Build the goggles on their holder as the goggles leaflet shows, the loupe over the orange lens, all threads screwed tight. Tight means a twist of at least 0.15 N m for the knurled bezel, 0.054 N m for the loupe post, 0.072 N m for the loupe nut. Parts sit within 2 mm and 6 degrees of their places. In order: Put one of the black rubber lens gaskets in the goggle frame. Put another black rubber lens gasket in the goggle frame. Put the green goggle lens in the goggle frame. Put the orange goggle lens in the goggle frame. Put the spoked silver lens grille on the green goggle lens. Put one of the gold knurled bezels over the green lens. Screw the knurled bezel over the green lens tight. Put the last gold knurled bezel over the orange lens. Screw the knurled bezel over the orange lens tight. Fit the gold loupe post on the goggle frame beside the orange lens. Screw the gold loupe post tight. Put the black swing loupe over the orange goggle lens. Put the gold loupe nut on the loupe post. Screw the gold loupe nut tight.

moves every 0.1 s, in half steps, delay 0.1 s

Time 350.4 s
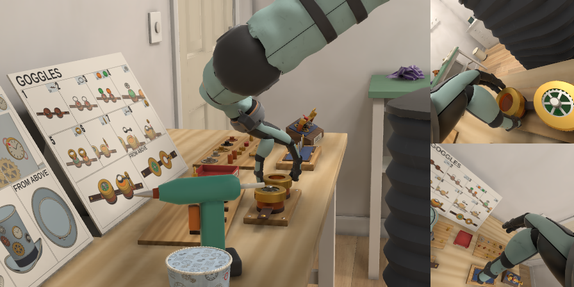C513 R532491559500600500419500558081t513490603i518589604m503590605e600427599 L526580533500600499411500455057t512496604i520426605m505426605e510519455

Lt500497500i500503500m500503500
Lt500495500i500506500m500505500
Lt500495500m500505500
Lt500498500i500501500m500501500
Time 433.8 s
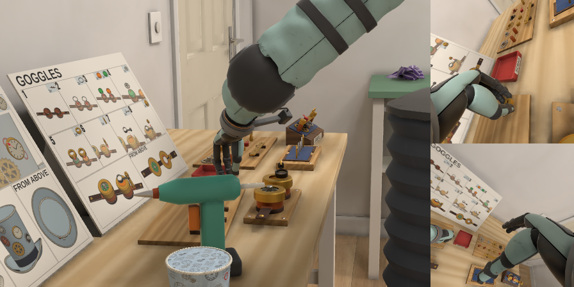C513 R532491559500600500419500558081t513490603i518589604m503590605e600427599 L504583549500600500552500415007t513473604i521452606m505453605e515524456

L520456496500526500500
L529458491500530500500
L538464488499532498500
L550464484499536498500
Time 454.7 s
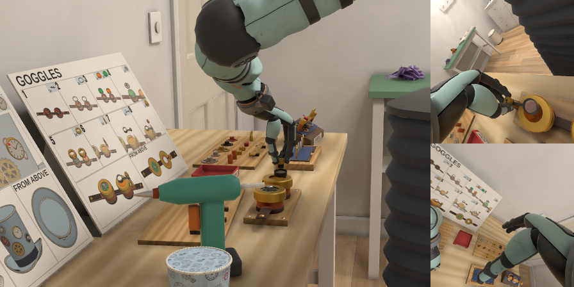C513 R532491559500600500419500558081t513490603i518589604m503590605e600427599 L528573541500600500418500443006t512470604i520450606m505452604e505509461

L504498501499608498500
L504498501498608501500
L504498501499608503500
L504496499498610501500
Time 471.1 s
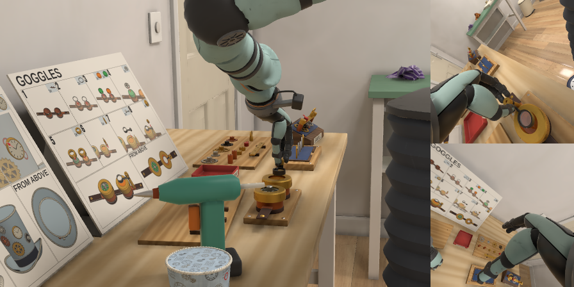C513 R532491559500600500419500558081t513490603i518589604m503590605e600427599 L529574541500600499475499403012t514474604i520447605m505450605e504508452

L500496500503480501500m500501500
hold
hold
hold
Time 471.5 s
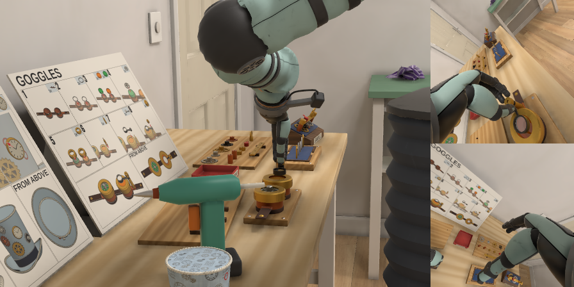C513 R532491559500600500419500558081t513490603i518589604m503590605e600427599 L528573541500600500491500400012t514474604i520447605m505451605e506510450

hold
L504498501
hold
hold
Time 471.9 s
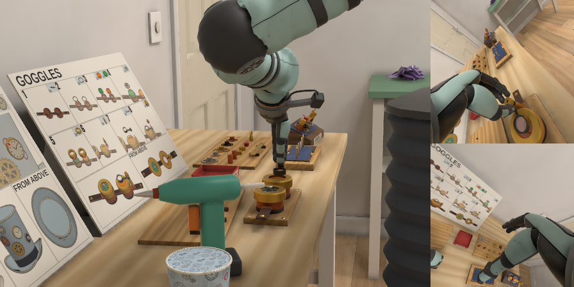C513 R532491559500600500419500558081t513490603i518589604m503590605e600427599 L528573542500600500491500400012t514474604i520447605m505451605e506511450

hold
Lt500499499e509516495
L504496501e531548484
Le548570479
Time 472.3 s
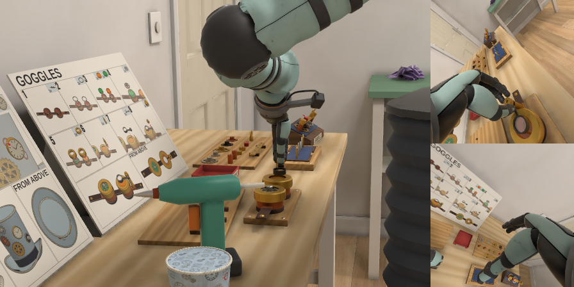C513 R532491559500600500419500558081t513490603i518589604m503590605e600427599 L528573542500600500491500400012t514474604i520447605m505451605e507512450

Le559576481
L502498499t500498500e567578487
Le574578496
Le583574505
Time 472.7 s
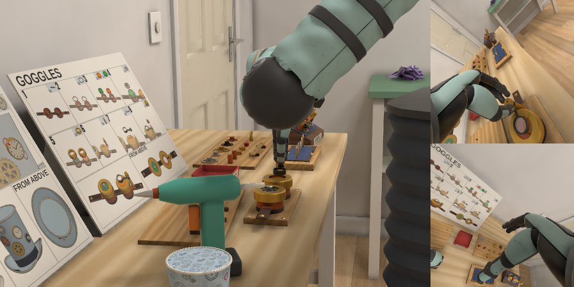C513 R532491559500600500419500558081t513490603i518589604m503590605e600427599 L529573542501600500491500400012t514474604i520447605m505450605e519528446

Le572558509
L502498499
hold
hold
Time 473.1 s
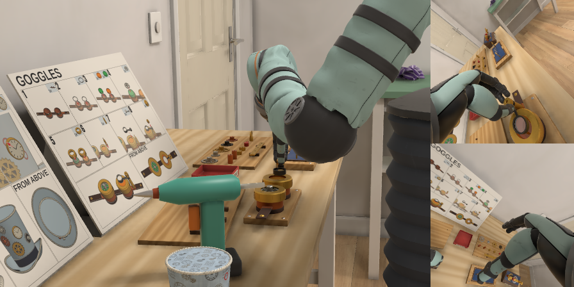C513 R532491559500600500419500558081t513490603i518589604m503590605e600427599 L529573542501600500491500400012t514473604i520447605m505450605e532539447

Lt499501500i500501500m500499500
L502498499500502500500i500504500
L503496501500504500500t499502500
L503496501501510502500i500505500
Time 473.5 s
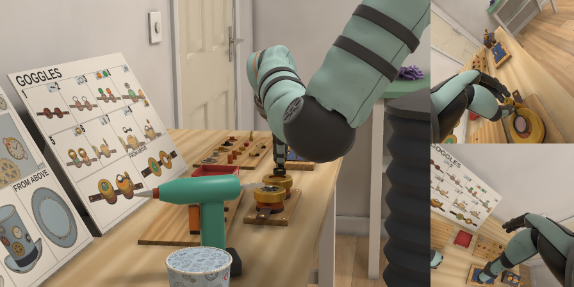C513 R532491559500600500419500558081t513490603i518589604m503590605e600427599 L529573542501600500490500400012t513474604i520449605m505450605e532539447

L502498499501544502500i500505500e472480511
L502500499500580500500t500499500i500501499
L500498500499594498500t500495500i499501499m500502500e445458547
L500496500499598498500t501491498i499502499m500504499
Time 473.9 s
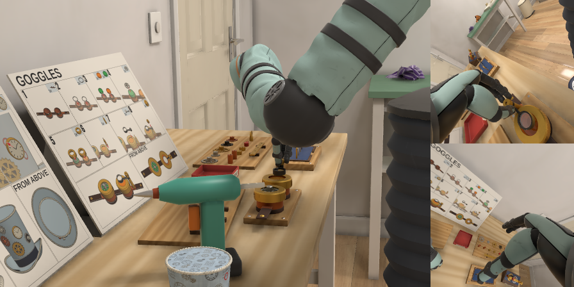C513 R532491559500600500419500558081t513490603i518589604m503590605e600427599 L529574542500600500443500418011t513475604i520452605m505450605e523533452

L503496501500600500500t501491497i499504498m500504498
L503496501500598500500t500491497i499506498m500505498
L503496501500598500500e483466587
L503496501498600501500t498492498m500503499
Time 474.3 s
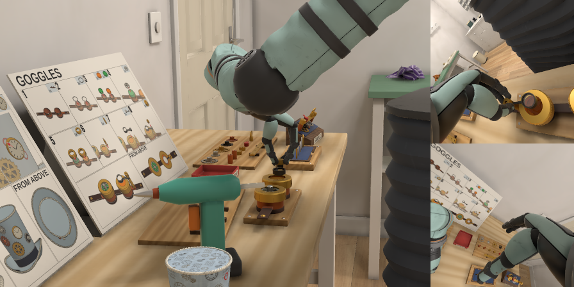C513 R532491559500600500419500558081t513490603i518589604m503590605e600427599 L529574542500600501402500479007t514472604i520453605m506452604e517525468

L505496503498600501500
L503494503498598501500
L503494501498598501500
L504496501500600500500
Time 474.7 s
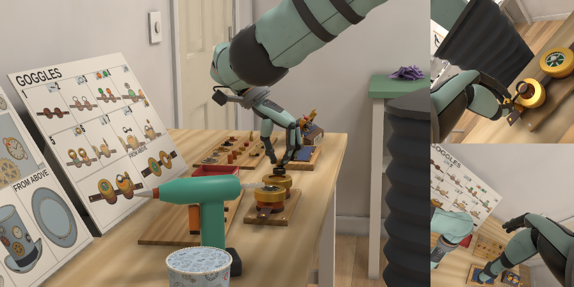C513 R532491559500600500419500558081t513490603i518589604m503590605e600427599 L529574542500600500410500544007t514473604i520453605m506452604e516519482

L505496503501600502500
L505494503501592502500t499494498i499504499e507464550
L504494501498560501500t499498500i500501500m500501500
L502494499498516501500t500501500i500500499m500499500
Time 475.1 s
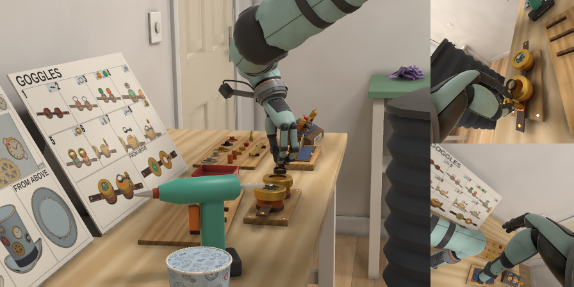C513 R532491559500600500419500558081t513490603i518589604m503590605e600427599 L529573542500600501459500591008t514472604i520452605m506451605e518513494

L502496499501460502500t500502500i500499500
L502496499501414502500t500502500i500499500m500498500
L499498498500394500500m500499500
L499498498501392497500t500501500i499500499
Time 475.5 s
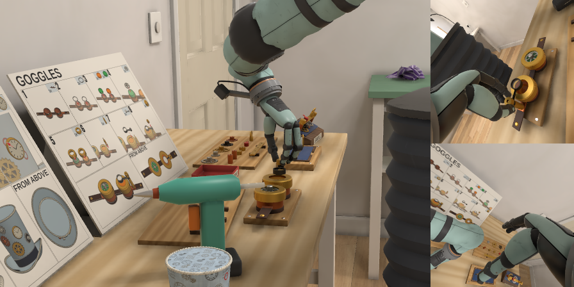C513 R532491559500600500419500558081t513490603i518589604m503590605e600427599 L529573542499600500426500568012t514474604i521450606m506449605e516512492

L499496498502392499500
L501498497500392500500t500499500
L501498497500392500500i500501500
L500498500502392499500
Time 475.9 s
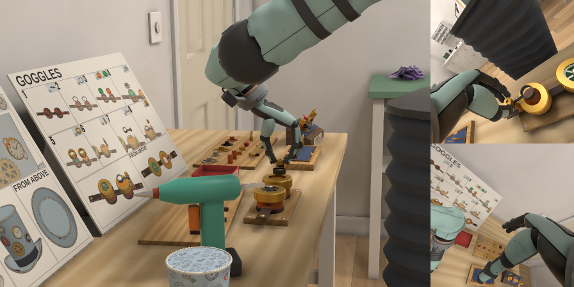C513 R532491559500600500419500558081t513490603i518589604m503590605e600427599 L529573542499600499402499481012t514475604i520450605m506449605e512519469

L499498498502392499500
L501496497502398499500
L504496499504438499500
L504498499504480499500
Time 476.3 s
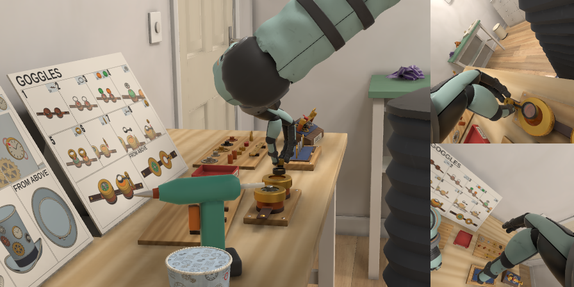C513 R532491559500600500419500558081t513490603i518589604m503590605e600427599 L528573542500600499434499425012t514474604i520450605m506449605e513522455

hold
L503498501
L503496501500508500500t500501500i500498500m500498500
L502498499499544503500t500508500i500490500m500491500
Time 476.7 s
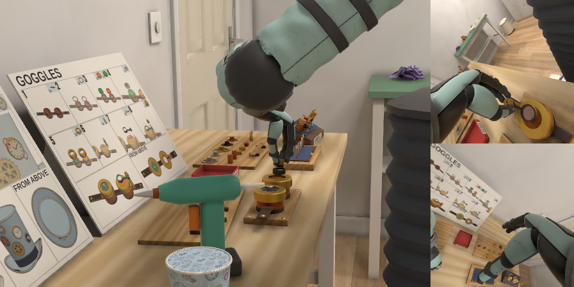C513 R532491559500600500419500558081t513490603i518589604m503590605e600427599 L529573542501600500436501423012t514474604i520450605m506449605e514523453

L504498499499584503500t499503500i500495500m500497500
L503498501500600500500t499506500i500492500m500493500
L503498501500604500500t499509500i500490500m500490500
L504498501500606500500t499514500i500485500m500485500
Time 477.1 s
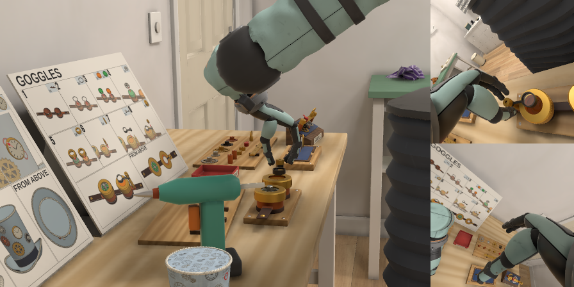C513 R532491559500600500419500558081t513490603i518589604m503590605e600427599 L529574542500600501404500474026t513480604i520442605m506442605e511519465

L504498501498606501500t500512500i500488500m500488500
L504496499498604501500
L502496499499596503500
L502502499499574503500
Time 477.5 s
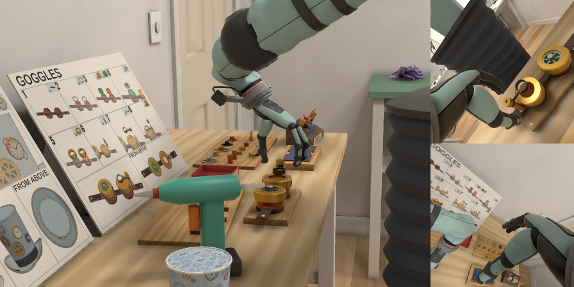C513 R532491559500600500419500558081t513490603i518589604m503590605e600427599 L529574542501600501418500557053t513493604i520428605m506428605e514512488

L502506499498548501500
L502506499500534500500
L501504497501526502500
L501500497501516502500
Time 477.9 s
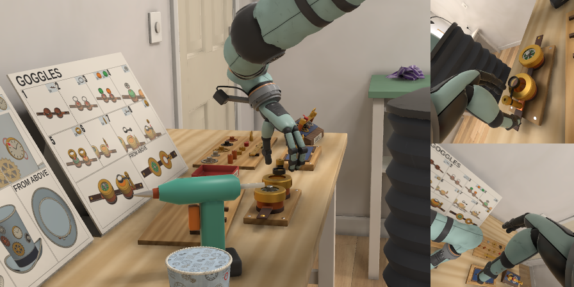C513 R532491559500600500419500558081t513490603i518589604m503590605e600427599 L529576542501600500438500579053t513494604i520428605m506428605e517512493

hold
hold
hold
L502498499500510500500
L502498499500520500500
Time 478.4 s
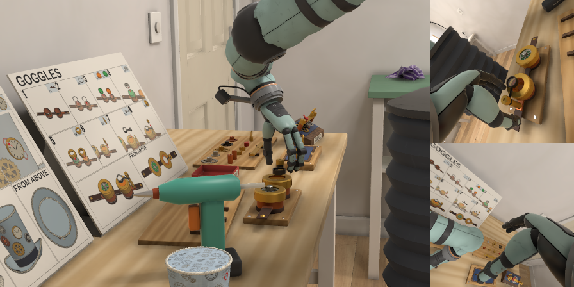C513 R532491559500600500419500558081t513490603i518589604m503590605e600427599 L529576542500600500440500580053t513494604i520428605m506428605e517512493

L501496497501520502500
L501496497501518502500
L501496497500514500500
L502498499500510500500
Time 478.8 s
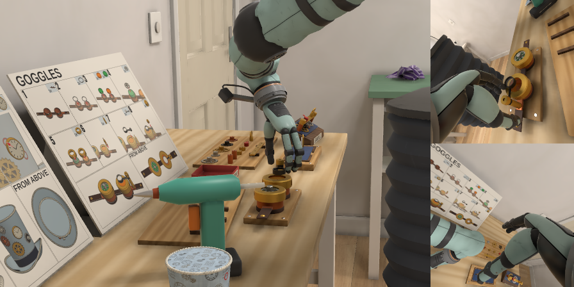C513 R532491559500600500419500558081t513490603i518589604m503590605e600427599 L529576542500600500453500588053t513494604i520428605m506428605e518512495

L502498499500506500500
hold
hold
L501498497500502500500
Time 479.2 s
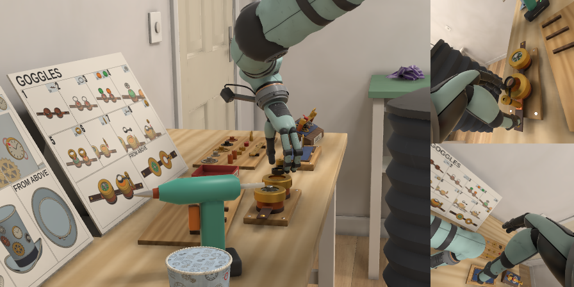C513 R532491559500600500419500558081t513490603i518589604m503590605e600427599 L529576542500600500457500590053t513494604i520428605m506428605e519511496

hold
L502496499500502500500
L502496499500500500500
L501494497500490500500
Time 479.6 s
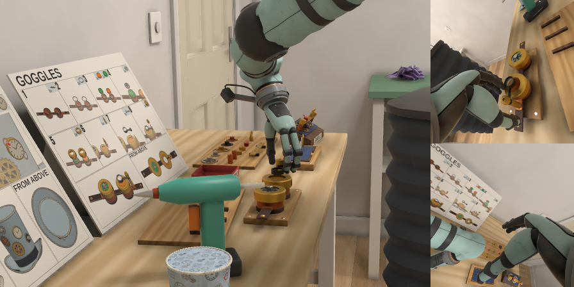C513 R532491559500600500419500558081t513490603i518589604m503590605e600427599 L529576542500600500459500591053t513494604i520428605m506428605e519511496

L501492497500478500500t500496500i500503500m500503500
L502490499500470500500t500491500i500509500m500508500
L501490497500460500500t500487500i500512500m500512500
L501492497500438500500t500488500i500512500m500512500e486512469
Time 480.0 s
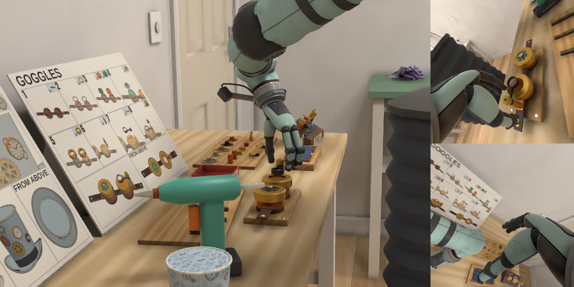C513 R532491559500600500419500558081t513490603i518589604m503590605e600427599 L529575542500600500446500584046t513490604i520431605m506431605e517511494

L501494497500416500500t500490500i500510500m500511500e482520451
L499494498500406500500t500499500i500501500m500501500
L499494498500402500500t500494499i499503499m499503499
L499496498502402499500t500498500i500503500m500503500
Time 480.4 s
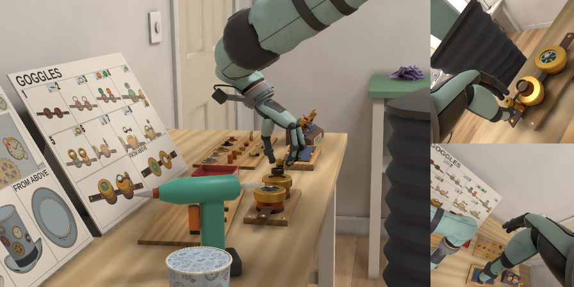C513 R532491559500600500419500558081t513490603i518589604m503590605e600427599 L529574542500600500408500540022t513479604i520443605m506443605e513514484

L499496498502402499500i500502500m500502500
L501496497502402499500t500495499i500503500m500503500
L502496499502404499500t499500500i499500500m500501500
L502496499502404499500t500496499i500502499m500502499
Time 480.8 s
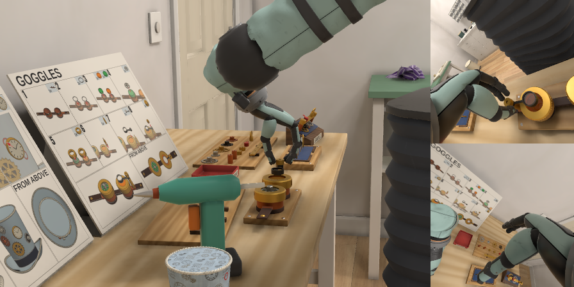C513 R532491559500600500419500558081t513490603i518589604m503590605e600427599 L529573542500600499406499466017t513476604i520446605m505445605e511519465

L502496499502410499500t501493498i500503499m500504499e516522432
L502498499502444499500t501492498i500504499
Lt501496499i500502500m500502500
L504498501t501494499i499502500m500501500
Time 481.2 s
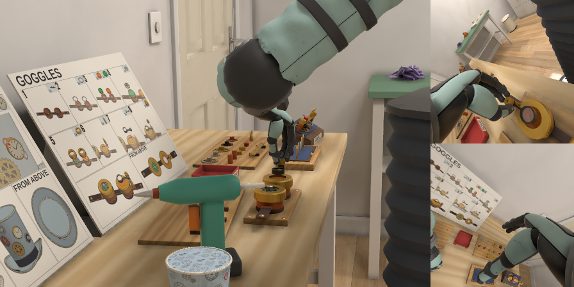C513 R532491559500600500419500558081t513490603i518589604m503590605e600427599 L528573542500600500442500418010t513472603i520448604m505449604e514523452

Lt501494498m500501499
L504498501500504500500t501494499i500503500
L504498501500512500500t501493498i500503499m500502499
L504498501501548502500t501492498i500504499
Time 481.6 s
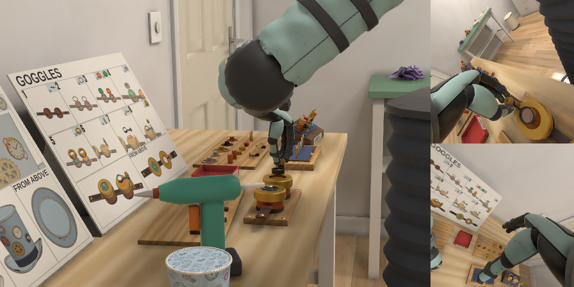C513 R532491559500600500419500558081t513490603i518589604m503590605e600427599 L528573542500600500442500418009t513472603i519449605m505450603e514523452

L503498501501588502500m500502500
L503498501500606500500
L503498501498610501500i499504499
L504498501498610501500t500492498i499505499m500502500
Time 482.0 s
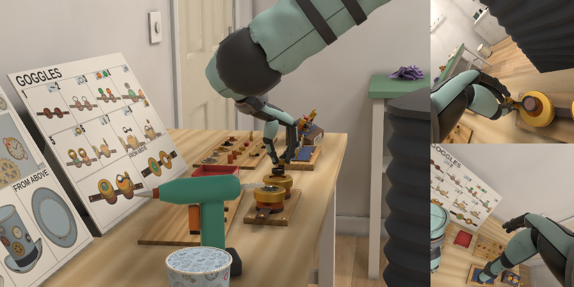C513 R532491559500600500419500558081t513490603i518589604m503590605e600427599 L528574542500600501404500471008t513471603i520449605m505451604e511517469

L504496501498602501500t500494498i499504499
L504496501498564501500t500498500i500501500m500501500
L504496499500518500500t500501500i500499500m500499500
L503496497501460502500m500498500
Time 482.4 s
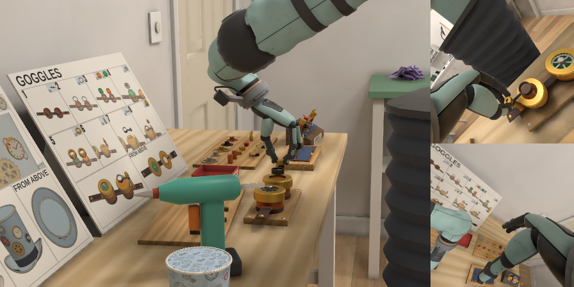C513 R532491559500600500419500558081t513490603i518589604m503590605e600427599 L529573542501600500404500529008t513471604i520449605m505452604e512514481

L501498497499414503500
L499498498500396500500e497532411
L501498497502392499500
L501498497502390499500
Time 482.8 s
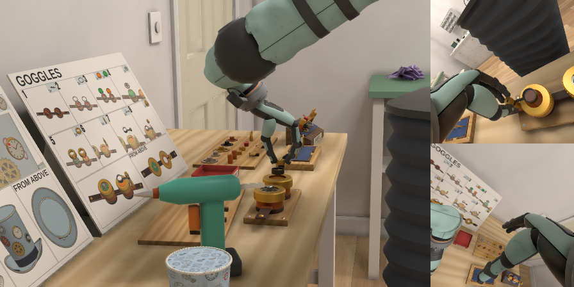C513 R532491559500600500419500558081t513490603i518589604m503590605e600427599 L529573542499600500403499477011t513473604i520448605m505450604e511518469

L501496497502398499500t500501500i500502500m500500501
L502496499502438499500i500504500m500503501
Li500504500
L503498501502500499500i500499500m500504500
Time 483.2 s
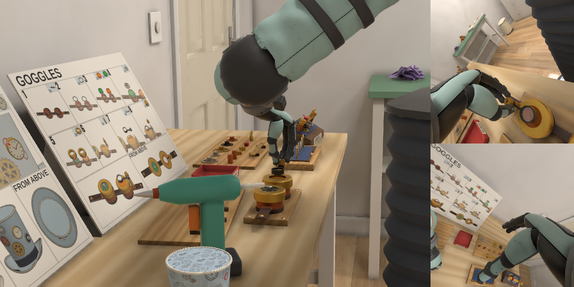C513 R532491559500600500419500558081t513490603i518589604m503590605e600427599 L529573541500600500438500421011t513474604i520449605m505450605e513521453

L503498501500510500500t500497500i500501500m500500499
L502498499500548500500t501492499i499503499m500501499
L502498499500588500500t501492498e490484568
L503498501500606500500t501493498i499504499m500502499
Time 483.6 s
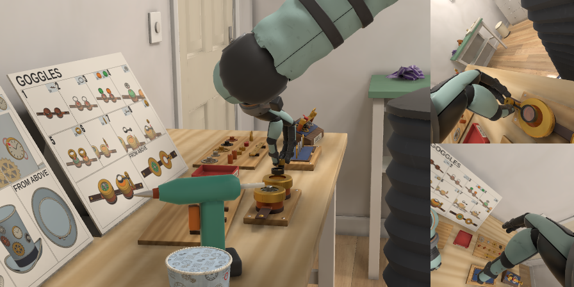C513 R532491559500600500419500558081t513490603i518589604m503590605e600427599 L529573542500600500427500432009t513473604i520450605m505452605e512520456

L504498501500610500500t500493497i499505498m500503498
L504496501498610501500t500492498i499506498
L503496501498602501500i499505498
L503496501500562500500
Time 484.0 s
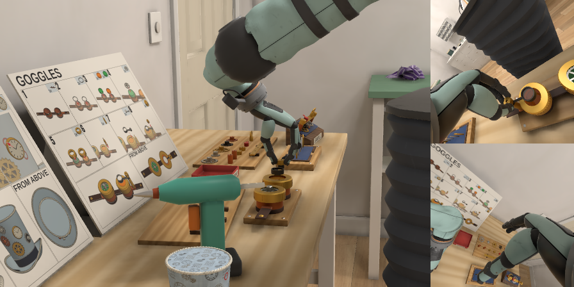C513 R532491559500600500419500558081t513490603i518589604m503590605e600427599 L529574542500600500400500507008t513472604i520451605m505453604e511516476

L502496499501522502500t500492497m500502499
hold
hold
hold
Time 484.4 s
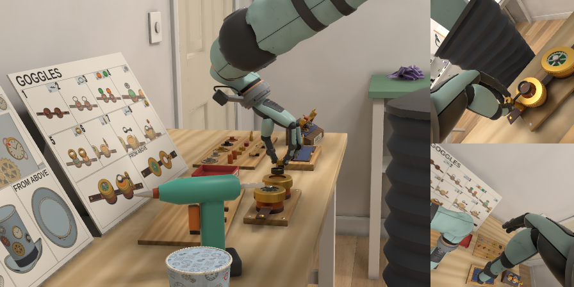C513 R532491559500600500419500558081t513490603i518589604m503590605e600427599 L529574542500600501406500534007t514472604i520450605m505453604e512514482

hold
L502496499498502501500t499496499i500503499m500501500
L502496499500496500500t500500501i500501500m500501500
L502496499500456500500t500501500i500499500m500499500
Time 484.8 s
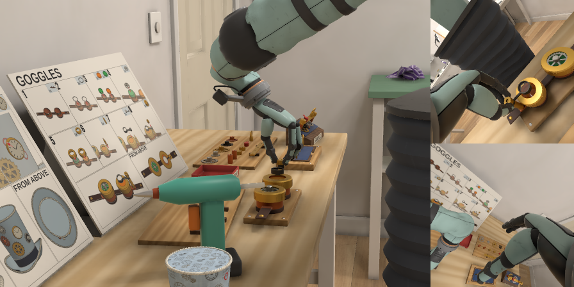C513 R532491559500600500419500558081t513490603i518589604m503590605e600427599 L529574542500600500406500534008t514472604i520450605m506452604e513513483

L501496497500414500500t500501500i500498500m500498500
L499496498500396500500t500502500i500498500m500497500
L499498498502392499500t500501500
L501498497502390499500i500498500m500498500
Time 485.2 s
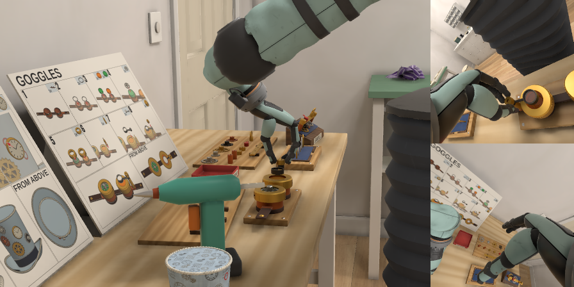C513 R532491559500600500419500558081t513490603i518589604m503590605e600427599 L529573542500600499404499471013t514474604i520448605m506450604e511517470

L501496497502398499500m500497501
L502496499502438499500t499501500m500497501
L503498501502480499500i500499500m500497501
L503498501502496499500
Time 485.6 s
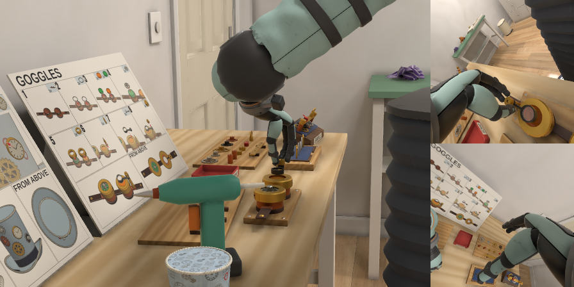C513 R532491559500600500419500558081t513490603i518589604m503590605e600427599 L528573542500600500436500423016t513475604i520446605m506447605e512520454

Lt500498500i500503500m500503500
Lt500496500i500506500m500505500
Lt500496500m500505500
Lt500498500i500506500m500505500
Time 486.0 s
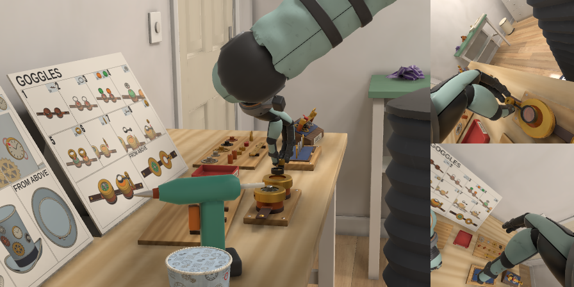C513 R532491559500600500419500558081t513490603i518589604m503590605e600427599 L528573542500600500437501422010t513473604i521449606m506450605e512520453

Lt500501500i499501499m500505500
Lm500505500
Lt500494499i499505499m500501499
Lt501486496i499508498m499503497
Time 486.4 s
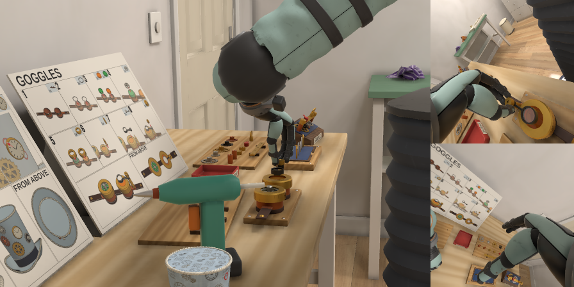C513 R532491559500600500419500558081t513490603i518589604m503590605e600427599 L528573542500600501437501423010t513475605i520450605m506454606e512520453

L502498499500508500500t502483495i499509498m499504497
L502498499498542501500e498496532
L503498501498578501500i498510497m500504498
L503498503500594500500t501485495i497511496m500505498
